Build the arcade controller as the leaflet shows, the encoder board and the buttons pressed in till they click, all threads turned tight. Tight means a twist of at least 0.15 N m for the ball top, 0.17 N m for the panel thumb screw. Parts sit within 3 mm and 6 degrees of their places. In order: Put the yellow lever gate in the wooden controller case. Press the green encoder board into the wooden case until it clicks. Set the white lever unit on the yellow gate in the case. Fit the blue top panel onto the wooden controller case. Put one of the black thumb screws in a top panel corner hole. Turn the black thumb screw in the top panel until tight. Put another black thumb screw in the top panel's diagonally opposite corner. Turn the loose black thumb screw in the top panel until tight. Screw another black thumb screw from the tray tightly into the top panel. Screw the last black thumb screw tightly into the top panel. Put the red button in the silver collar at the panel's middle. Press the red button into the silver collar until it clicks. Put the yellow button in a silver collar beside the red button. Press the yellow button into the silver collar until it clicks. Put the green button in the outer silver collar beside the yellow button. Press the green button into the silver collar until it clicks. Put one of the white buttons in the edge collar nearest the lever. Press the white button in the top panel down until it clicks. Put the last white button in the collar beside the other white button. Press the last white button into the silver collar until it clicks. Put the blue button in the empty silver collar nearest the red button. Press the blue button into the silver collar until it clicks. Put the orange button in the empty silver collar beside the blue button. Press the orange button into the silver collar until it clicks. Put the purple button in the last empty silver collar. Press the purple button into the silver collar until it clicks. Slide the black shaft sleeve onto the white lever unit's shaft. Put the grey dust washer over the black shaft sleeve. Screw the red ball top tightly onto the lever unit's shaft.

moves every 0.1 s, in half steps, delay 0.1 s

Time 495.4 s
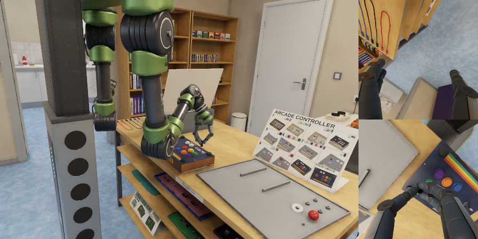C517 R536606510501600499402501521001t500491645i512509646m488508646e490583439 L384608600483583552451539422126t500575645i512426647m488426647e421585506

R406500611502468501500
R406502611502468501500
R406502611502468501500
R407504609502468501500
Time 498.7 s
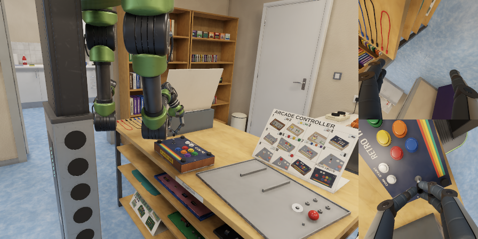C517 R503611549496600498402495480001t500491645i512509647m488509647e485576463 L384608600483583552451539422126t500575645i512426647m488426647e421585506

R500514504485500498500
R498510506483500496500
R498508506485500498500
R498506503489500498500
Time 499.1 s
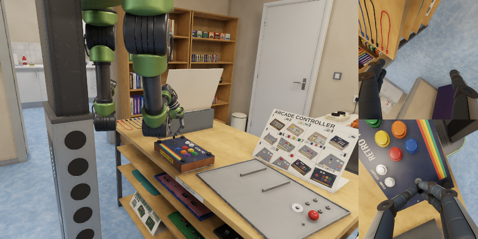C517 R503614549496599491402494480001t500491645i512509647m488509647e485574466 L384608600483583552451539422126t500575645i512426647m488426647e421585506

R499506502489500498500
R497504501488500497500
R499504502483500496500
R498502503482500495500
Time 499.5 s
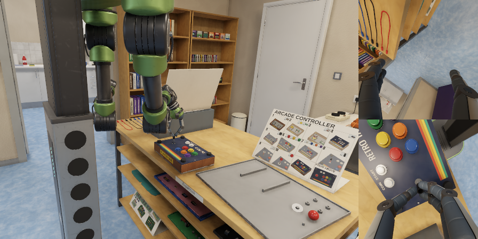C517 R503615550498599484402494481001t500491645i512509647m488509647e485571470 L384608600483583552451539422126t500575645i512426647m488426647e421585506

R499502502
R499500497497500498500
R500502488512500503500
R502502485527500506500
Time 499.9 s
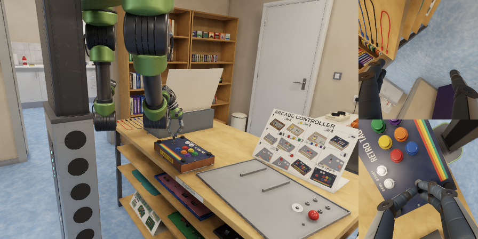C517 R503616551499597476402495481001t500491645i512509647m488509647e484569474 L384608600483583552451539422126t500575645i512426647m488426647e421585506

R502504482535500508500
R502504485536500506500
R500502488526500504500
Ri500494498m500494498
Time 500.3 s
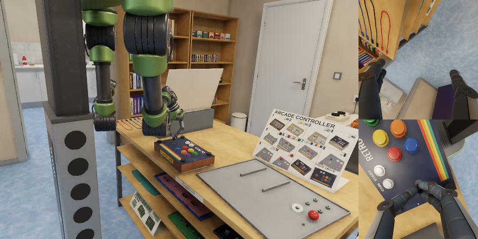C517 R503616549496600492402494480001t500491645i512509647m488509647e485574465 L384608600483583552451539422126t500575645i512426647m488426647e421585506

hold
hold
hold
hold
